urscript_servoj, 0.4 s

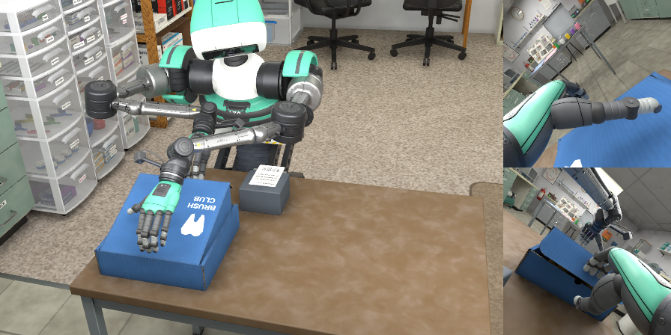R joints 116 32 -101 136 15 -97 102, 522 -1 111, 58 4 -82, 81 5 58, 50, tips 15 14 125, 21 79 125, 4 79 125, -13 79 121, -28 81 110. L joints 111 8 -82 51 48 -58 49, 815 6 113, 25 -1 -97, -97 6 -25, 75, tips 107 0 79, 21 -91 125, 4 -91 125, -12 -91 121, -25 -80 110. Torso joints 78. Base. Camera 1814 587 926, -83 -27 -49, -29 96 -5
servoj([2.0178, 0.5568, -1.7546, 2.3796, 0.2652, -1.7014, 1.7743]) # right
rq_move(121) # right
set_thumb([0.015, 0.014, 0.125]) # right
set_index([0.021, 0.079, 0.125]) # right
set_middle([0.004, 0.079, 0.125]) # right
set_ring([-0.013, 0.079, 0.121]) # right
set_little([-0.028, 0.081, 0.110]) # right
servoj([1.9347, 0.1345, -1.4248, 0.8955, 0.8300, -1.0104, 0.8480]) # left
rq_move(55) # left
set_thumb([0.107, 0.000, 0.079]) # left
set_index([0.021, -0.091, 0.125]) # left
set_middle([0.004, -0.091, 0.125]) # left
set_ring([-0.012, -0.091, 0.121]) # left
set_little([-0.025, -0.080, 0.110]) # left
set_torso([0.078])
set_base([0.000, 0.000, 0.0000])

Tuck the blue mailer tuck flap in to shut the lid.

servoj([2.0173, 0.5572, -1.7547, 2.3781, 0.2660, -1.6988, 1.7741]) # right
set_index([0.021, 0.080, 0.125]) # right
set_middle([0.004, 0.080, 0.126]) # right
set_little([-0.028, 0.082, 0.109]) # right
servoj([1.9009, 0.1359, -1.4341, 0.8981, 0.7983, -0.9879, 0.8751]) # left
rq_move(69) # left
set_thumb([0.115, -0.006, 0.067]) # left
set_middle([0.004, -0.090, 0.126]) # left
set_little([-0.025, -0.083, 0.109]) # left
